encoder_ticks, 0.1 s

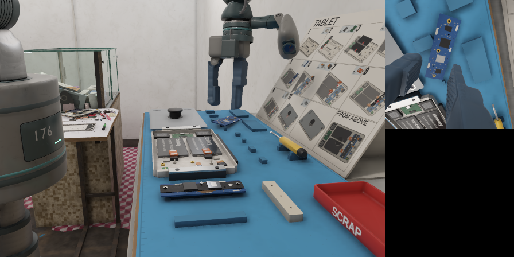R joints -9 42 95 -9 45 123, 609 64 71, -1 -11 -99, 95 -30 2, 38. Torso joints 246. Base. Camera 675 -642 203, -21 94 -26, 98 22 0
1946,2525,3130,1947,2558,3448,38,246,0,0,2048

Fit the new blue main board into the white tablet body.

1920,2547,3127,1814,2588,3570,35,246,0,0,2048
